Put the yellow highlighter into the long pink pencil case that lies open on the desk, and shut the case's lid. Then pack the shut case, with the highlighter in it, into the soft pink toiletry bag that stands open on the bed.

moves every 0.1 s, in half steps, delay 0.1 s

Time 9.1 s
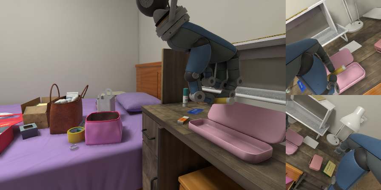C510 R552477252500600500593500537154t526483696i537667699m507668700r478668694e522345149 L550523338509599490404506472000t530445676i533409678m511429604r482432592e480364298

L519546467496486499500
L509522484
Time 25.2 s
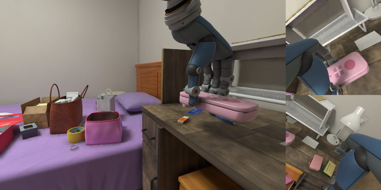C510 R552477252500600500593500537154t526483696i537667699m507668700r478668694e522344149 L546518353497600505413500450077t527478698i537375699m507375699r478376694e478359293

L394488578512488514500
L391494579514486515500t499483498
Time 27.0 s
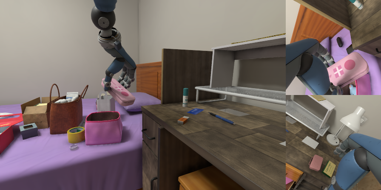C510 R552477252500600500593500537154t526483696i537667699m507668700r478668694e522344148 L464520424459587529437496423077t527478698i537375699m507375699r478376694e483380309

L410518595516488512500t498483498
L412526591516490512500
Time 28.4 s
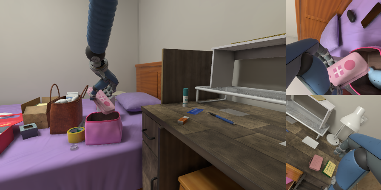C510 R552477252500600500593500537154t526483696i537667699m507668700r478668694e523344148 L435538456446576535447500415077t526478698i537375699m507375699r478375694e481419325

L511594488502504501500
L510598487501502498500
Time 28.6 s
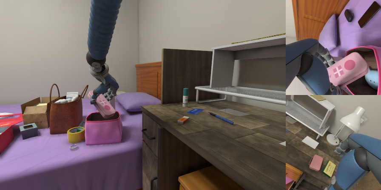C510 R552477252500600500593500537154t526483696i537667699m507668700r478668694e523344148 L435546455445576535446500416077t526478698i537375699m507375699r478375694e482427324

L510596487500502497500
L508592489499502494500
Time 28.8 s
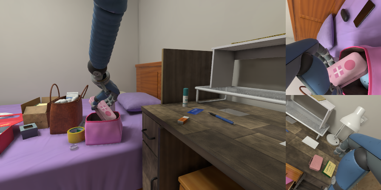C510 R552477252500600500593500537154t526483696i537667699m507668700r478668694e523344148 L436552454445576535446500416077t526478698i537375699m507375699r478375694e483436323

L506588492498502493500
L498578496494502488500
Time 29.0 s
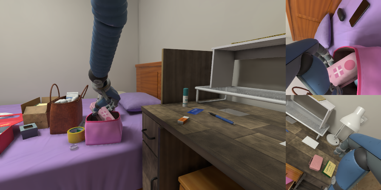C510 R552477252500600500593500537154t526483696i537667699m507668700r478668694e523344148 L437564453446577535446500416077t526478698i537375699m507375699r478375694e482443323

L490566500489500482500
L485552504486500475500
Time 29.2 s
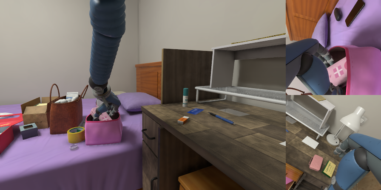C510 R552477252500600500593500537154t526483696i537667699m507668700r478668694e523344148 L438572453448578534446500416077t526478698i537375699m507375699r478375694e479449324

L481540506483500472500
L482532507483502470500e390458598
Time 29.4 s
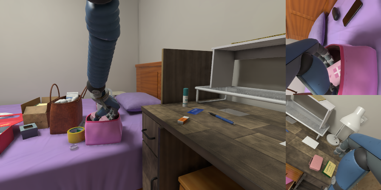C510 R552477252500600500593500537154t526483696i537667699m507668700r478668694e523344148 L437578453452583530446500416077t526478698i537375699m507375699r478375694e474448330

L484524508483502470500e377456598
L486520505484500471500t502482498i499511499e382470584
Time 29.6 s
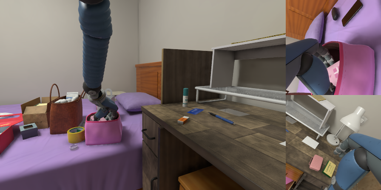C510 R552477252500600500593500537154t526483696i537667699m507668700r478668694e523344148 L436581454457586527446499416077t526478698i537375699m507375699r478375694e466444338

L491510506488500476500e395476567
L496502502492500484500e429490542
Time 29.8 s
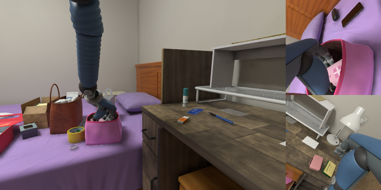C510 R552477252500600500593500537154t526483696i537667699m507668700r478668694e523344148 L435585454466592522445500416077t526478698i537375699m507375699r478375694e457441345

hold
hold
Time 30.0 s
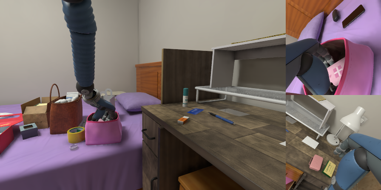C510 R552477252500600500593500537154t526483696i537667699m507668700r478668694e523344148 L434586455471594519445500416077t527478698i537375700m507375699r478376694e450438349

hold
L498496496
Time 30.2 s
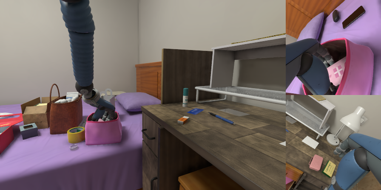C510 R552477252500600500593500537154t526483696i537667699m507668700r478668694e523345148 L435586455472594518445500416077t527478698i537375700m507375699r478376694e449438350

L498496496498500499500
L498496496
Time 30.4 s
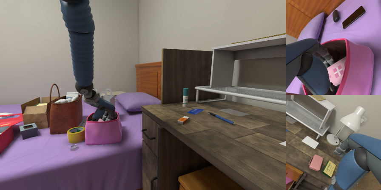C510 R552477252500600500593500537154t526483696i537667699m507668700r478668694e523345148 L435586455472594518445500416077t527478698i537375700m507375699r478376694e449438350

Lt500485498i500509499m500504499r500501500
Lt500493500i500502500m500499500r500497500
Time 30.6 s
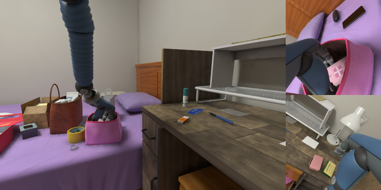C510 R552477252500600500593500537154t526483696i537667699m507668700r478668694e523345148 L434586455473594518445500416077t527478698i537375700m507375699r478376694e448438350

Lt499503500i500494500m500493500r500492500
Lt499507500i500492500m500492500r500492500
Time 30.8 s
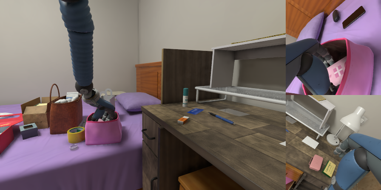C510 R552477252500600500593500537154t526483696i537667699m507668700r478668694e523345148 L434586455473595518445500416077t527478698i537375700m507375699r478376694e448438350

Lt499508500i500492500m500492500r500491500
Lt500505500m500496500r500493500
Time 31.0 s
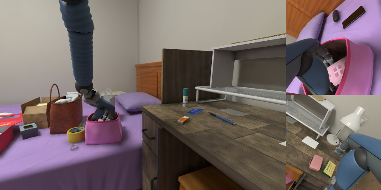C510 R552477252500600500593500537154t526483696i537667699m507668700r478668694e523345148 L434586455473595518445500416084t527480698i537370700m507369699r478369694e448438350

Li500499500m500499500
hold
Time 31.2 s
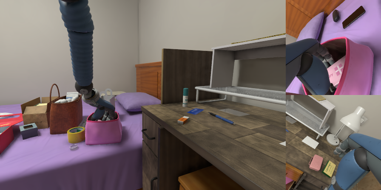C510 R552477252500600500593500537154t526483696i537667699m507668700r478668694e523345148 L434586455473595518445500416093t526485698i537365700m507366699r478365694e448438350

L501482496
L502460494r500499499
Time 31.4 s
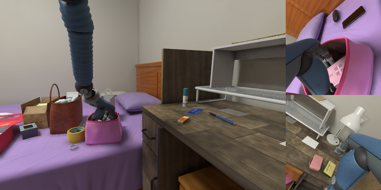C510 R552477252500600500593500537154t526483696i537667699m507668700r478668694e523345148 L434586455473595518445500416093t527485698i537365700m507366699r478364694e448438350

L504436491
L504422488t500499500r500500499
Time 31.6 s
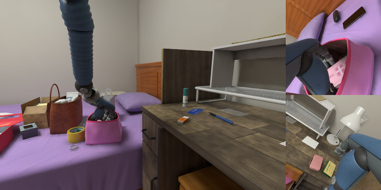C510 R552477252500600500593500537154t526483696i537667699m507668700r478668694e523345148 L435584455473595518445500416093t527485698i537366700m507366699r478363694e449435350

L504414485
L502408481r499501500
